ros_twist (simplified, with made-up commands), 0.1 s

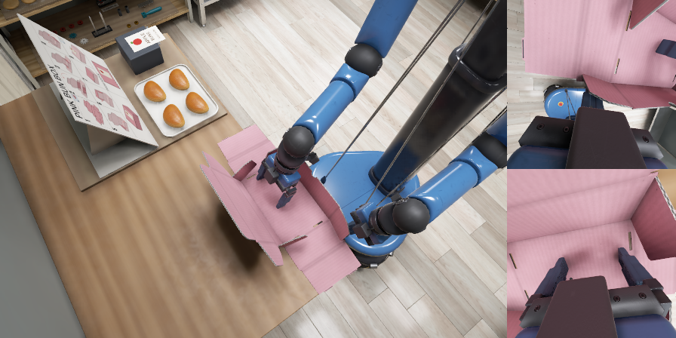R 585 -47 918, 27 0 -96, 0 -100 0, 94. L 475 162 926, 24 -33 -91, 0 -94 34, 0. Base. Camera 868 263 1866, -26 -37 -89, -84 54 2

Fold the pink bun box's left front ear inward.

right_twist: {linear: {x: 0.000, y: 0.000, z: 0.000}, angular: {x: 0.00, y: 0.00, z: 0.00}}
right_gripper: {position: 0.094}
left_twist: {linear: {x: 0.132, y: -0.099, z: -0.001}, angular: {x: -0.08, y: 0.37, z: -0.14}}
left_gripper: {position: 0.000}
cmd_vel: {linear: {x: 0.000, y: 0.000}, angular: {z: 0.00}}
